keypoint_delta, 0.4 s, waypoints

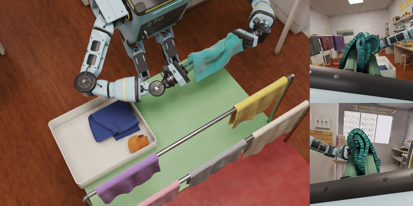R 125 1229 889, 83 -32 47, 38 -30 -87, 12. L 272 1231 978, -80 -32 -51, -60 32 73, 15. Base. Camera 2372, -4 87 49, 100 4 0

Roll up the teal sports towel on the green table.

R503495488495516510489505525 L510496493492518508481505521 B500500500
